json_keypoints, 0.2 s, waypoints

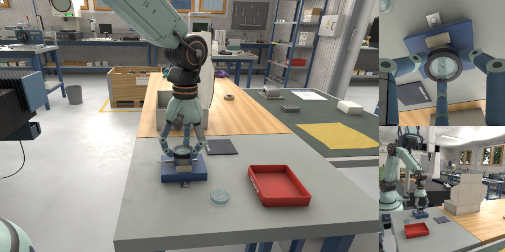R 398 159 69, 0 0 -100, -63 77 0, 50, tips 0 -31 145, 29 18 146, -30 17 146. Base. Camera 295 -351 376, 20 89 -41, 98 -21 2
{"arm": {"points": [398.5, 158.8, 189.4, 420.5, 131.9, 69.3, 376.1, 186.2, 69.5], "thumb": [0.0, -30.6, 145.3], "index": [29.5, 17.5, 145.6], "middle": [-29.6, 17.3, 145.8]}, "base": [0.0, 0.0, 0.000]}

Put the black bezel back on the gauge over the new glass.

{"arm": {"points": [399.1, 160.5, 188.4, 423.2, 146.4, 68.4, 375.3, 174.3, 68.3], "thumb": [0.0, -3.6, 133.3], "index": [-8.2, -2.2, 124.6], "middle": [8.2, -2.6, 123.9]}, "base": [-0.1, 0.0, 0.000]}
